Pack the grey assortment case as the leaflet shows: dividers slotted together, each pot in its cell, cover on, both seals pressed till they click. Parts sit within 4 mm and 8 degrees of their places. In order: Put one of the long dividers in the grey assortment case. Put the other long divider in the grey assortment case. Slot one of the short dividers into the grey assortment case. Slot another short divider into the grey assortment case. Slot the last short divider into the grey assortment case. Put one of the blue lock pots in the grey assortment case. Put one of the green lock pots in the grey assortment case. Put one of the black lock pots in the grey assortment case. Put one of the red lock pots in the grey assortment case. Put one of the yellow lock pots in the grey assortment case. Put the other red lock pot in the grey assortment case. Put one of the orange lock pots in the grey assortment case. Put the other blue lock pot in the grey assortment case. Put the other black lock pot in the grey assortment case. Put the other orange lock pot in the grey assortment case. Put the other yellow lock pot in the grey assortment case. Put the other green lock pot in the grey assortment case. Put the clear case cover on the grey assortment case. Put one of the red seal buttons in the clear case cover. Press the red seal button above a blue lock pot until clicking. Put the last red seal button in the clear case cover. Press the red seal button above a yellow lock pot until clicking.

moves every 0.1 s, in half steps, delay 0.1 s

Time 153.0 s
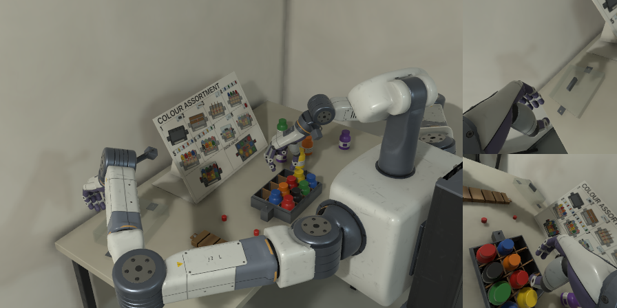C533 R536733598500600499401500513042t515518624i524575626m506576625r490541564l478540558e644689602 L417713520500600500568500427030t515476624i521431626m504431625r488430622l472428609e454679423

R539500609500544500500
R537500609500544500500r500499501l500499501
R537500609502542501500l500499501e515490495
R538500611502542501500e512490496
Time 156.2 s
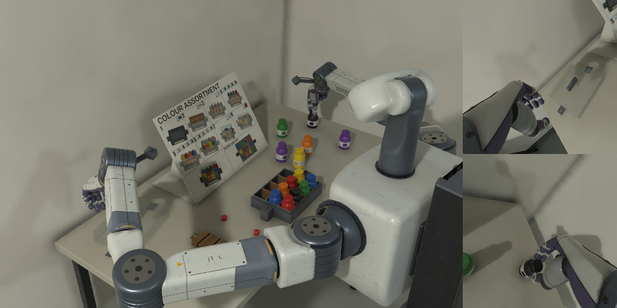C533 R573744701500600499496501600025t515525625i524564626m506566625r490540566l479539560e616690605 L417713520500600500568500427030t515476624i521431626m504431625r488430622l472428609e454679423

R500504500t500500499i500499500m500495500
Rt500504499i499497499m500499500
Rt501510497i499494498m500498498r500501498l500500498
Rt501515497i499493498m500496498r500500497l501500497
Rr500500497
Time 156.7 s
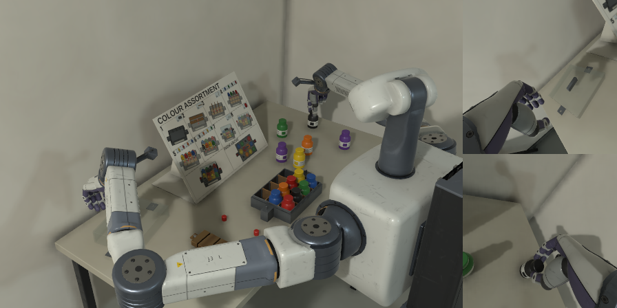C533 R572744701500600499496501600023t515525624i524563626m507564625r490540565l478539559e616691605 L417713520500600500568500427030t515476624i521431626m504431625r488430622l472428609e454679423

Ri499493498m499495498r500500497l501501497
Rt502513497r500500497
Ri499492498r500500497l501501498
R500494500t502514497m500494498r500500497l500500498
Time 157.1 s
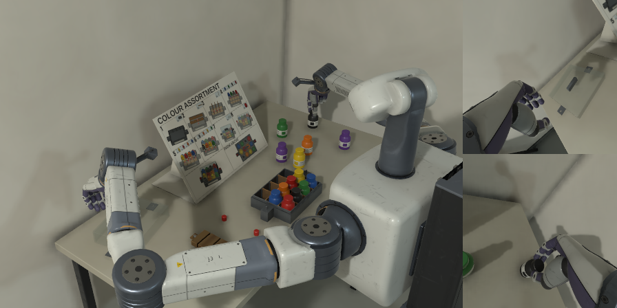C533 R573744701500600499496501600022t514527624i524563626m506564625r490540561l479540555e616691605 L417713520500600500568500427030t515476624i521431626m504431625r488430622l472428609e454679423

R500484500t502514496i498492497l500500498
R500460500r500501497l500500498
R500430500t502514496l500501498
R499406493502500501500
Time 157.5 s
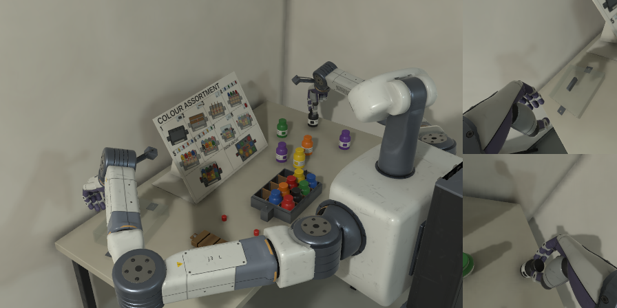C533 R572741701500600499496501600021t515527624i524563626m506564625r490540558l479540553e617689605 L417713520500600500568500427030t515476624i521431626m504431625r488430622l472428609e454679423

R494394482e530454501
R485412457503500499500r499501499l500501499
R475442429504500500500
R467476402506500500500
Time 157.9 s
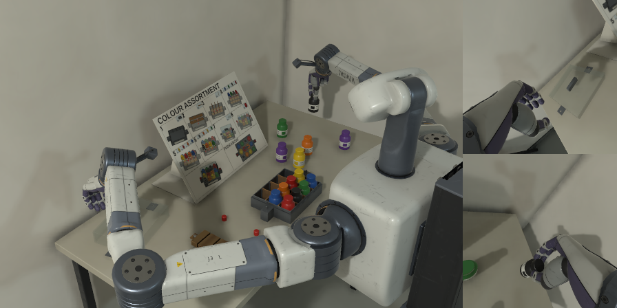C533 R571723698500600501496499600021t515527624i524563625m506564625r490541557l478541552e622682606 L417713520500600500568500427030t515476624i521431626m504431625r488430622l472428609e454679423

R465492390506500500500r500502499
R461500384506500500500
R461502384506500500500e542498492
R461502386506498502500
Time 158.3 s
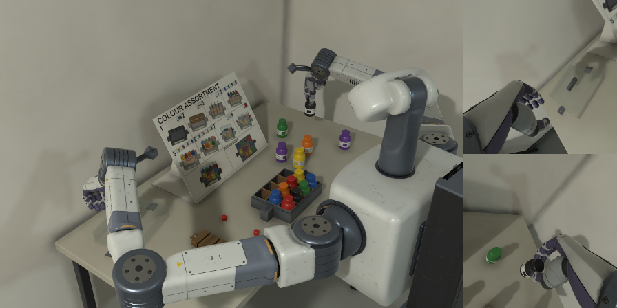C533 R565720678500600506496494600021t515527624i524563625m506564625r490543556l478542551e635683604 L417713520500600500568500427030t515476624i521431626m504431625r488430622l472428609e454679423

R461502386506498502500
R461502386506498502500
R461502386506500500500
R459500385506500500500
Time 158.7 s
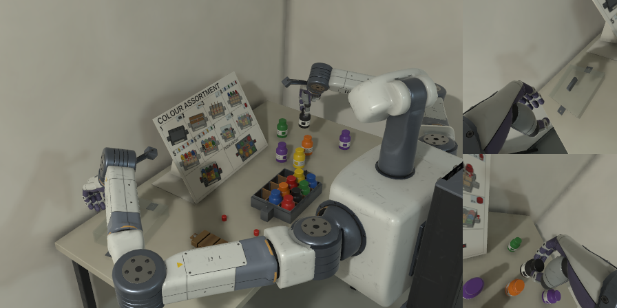C533 R557720654498599511495489599021t515527624i524563625m506564625r490543556l478542551e640683603 L417713520500600500568500427030t515476624i521431626m504431625r488430622l472428609e454679423

R459502385506500500500
R460502388506500500500e465504507
R461502386506500500500e458502508
R461500386506500500500e449504509
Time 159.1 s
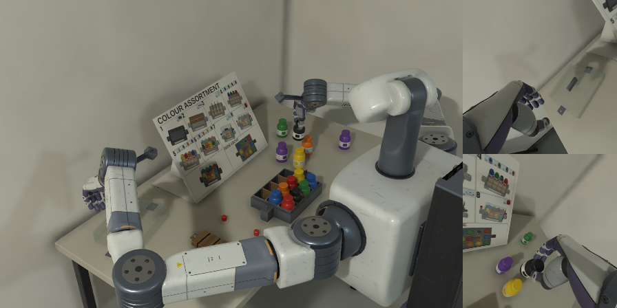C533 R550720633498599516496483599021t515527624i524563625m506564625r490543556l478542551e634684604 L417713520500600500568500427030t515476624i521431626m504431625r488430622l472428609e454679423

R459500385506498500500e438508509
R461502391504498500500e426506506
R463502396504500500500e426496506
R471504419504500502500e436482504
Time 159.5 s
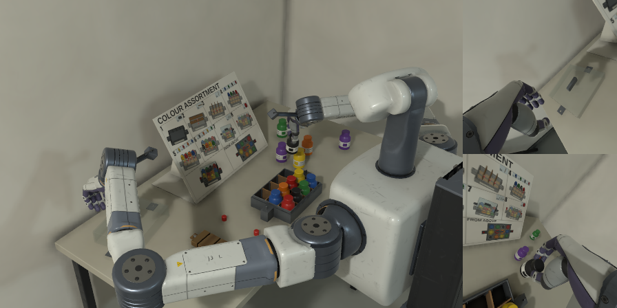C533 R543720614497598520495480598021t515527624i524563625m506564625r490543556l478542551e625685606 L417713520500600500568500427030t515476624i521431626m504431625r488430622l472428609e454679423

R483514447e459484500 Le498500499
R493520475e482486501
R498514495500500500500e490490498
R500512500e499486502
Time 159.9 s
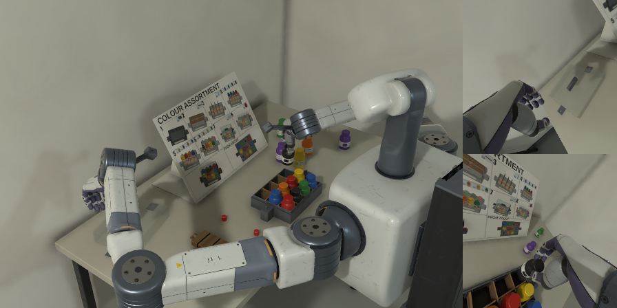C533 R539722603497597522495477597021t515527624i524563625m506564625r490543556l478542551e615682606 L417713520500600500568500427030t515476624i521431626m504431625r488430622l472428609e454679423

R500506500e500486500 Le499498502
Re498488499
hold
hold
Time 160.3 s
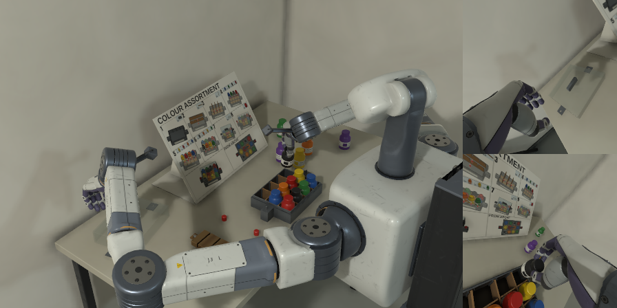C533 R539723603497597523495477597021t515527624i524563625m506564625r490543556l478542551e615680606 L417712520500600500568500427030t515476624i521431626m504431625r488430622l472428609e454679423

hold
hold
hold
hold
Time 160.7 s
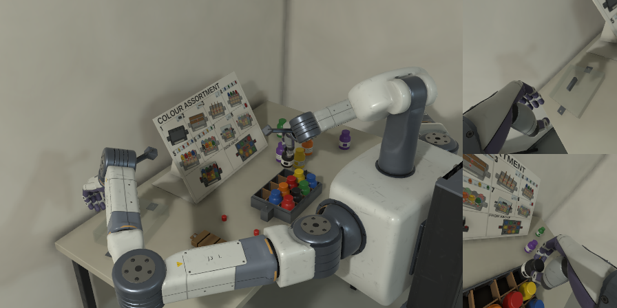C533 R539724603497597523495477597021t515527624i524563625m506564625r490543556l478542551e615680606 L417713520500600500568500427030t515476624i521431626m504431625r488430622l472428609e454679423

R500514504
R501530507
R502542505
R501540503
R500532500
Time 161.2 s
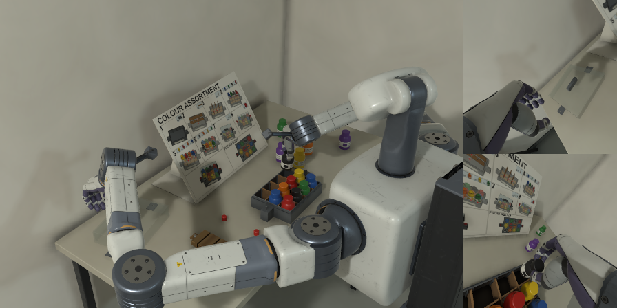C533 R539728603497597523495477597021t515527624i524563625m506564625r490543556l478542551e616683606 L417713520500600500568500427030t515476624i521431626m504431625r488430622l472428609e454679423

R498522499
R500514494
R503508488
R502506490
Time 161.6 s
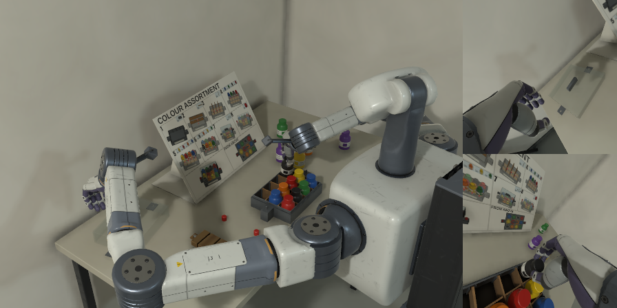C533 R539733603497597523495477597021t515527624i524563625m506564625r490543556l478542551e616685606 L417713520500600500568500427030t515476624i521431626m504431625r488430622l472428609e454679423

R501508498498500499500
R497516512488500497500e510496502
R497522523476500496500
R497528527467500495500
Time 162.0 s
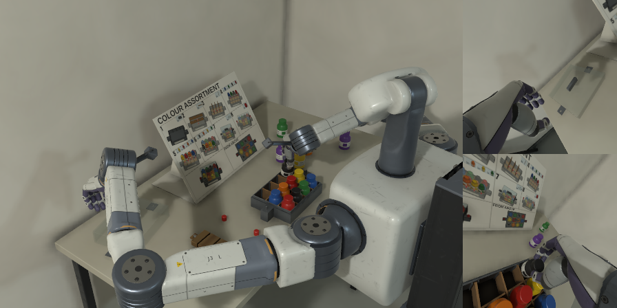C533 R539736603498598518495482598021t515527624i524563625m506564625r490543556l478542551e617686606 L417713520500600500568500427030t515476624i521431626m504431625r488430622l472428609e454679423

R496530524467500497500
R498530514477500497500
R500524506
R500516500
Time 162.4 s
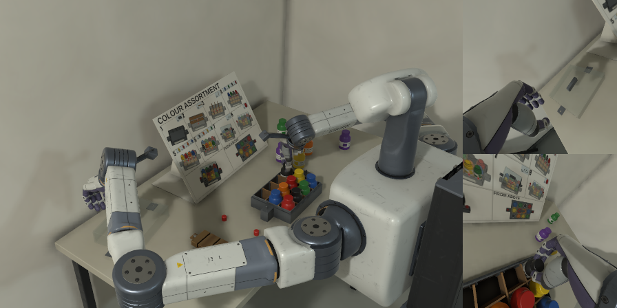C533 R539741606500600501495499600021t515527624i524563625m506564625r490543556l478542551e620687606 L417713520500600500568500427030t515476624i521431626m504431625r488430622l472428609e454679423

R500510500
Rt501514497
hold
hold
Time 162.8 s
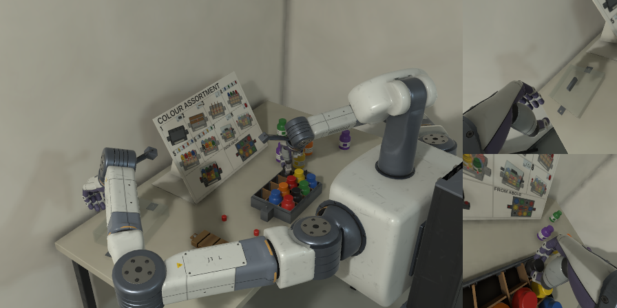C533 R539743606500600500495500600021t515527624i524563625m506564625r490543556l478542551e620688606 L417713520500600500568500427030t515476624i521431626m504431625r488430622l472428609e454679423

Rt500507498i499496499m500497499
R500500500t500500499i500500501m500499500
R500492500t500498500i500502500m500502500
R500484500t500496500i500504500m500504500
R500474500t500491500i500512499m500510500r500499502l500499501
R501470503m500509500r500496504l501497503
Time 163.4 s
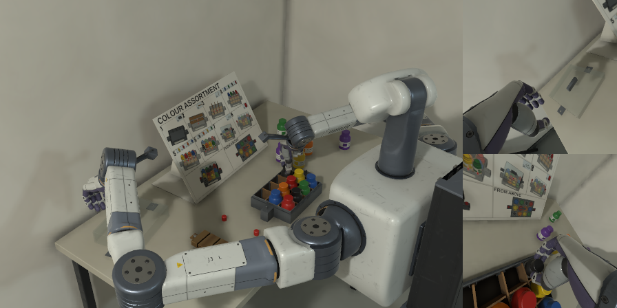C533 R539742606500600500495500600026t515525624i524565626m506567625r490543556l478542551e620687606 L417713520500600500568500427030t515476624i521431626m504431625r488430622l472428609e454679423

R508462518500494500500t500496500i500507500r500499505l501498505
R517458537500484500500r500499503e546474499
R530466562500474500500r500501505l500500502e573474496
R542482580500466500500l500500502e591478490
